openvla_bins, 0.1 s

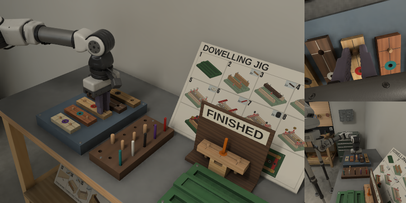R -159 22 943, -6 84 54, -63 39 -68, 16. Base. Camera 571, 5 -84 -54

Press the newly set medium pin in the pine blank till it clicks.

128 125 126 128 128 128 38 128 128 128
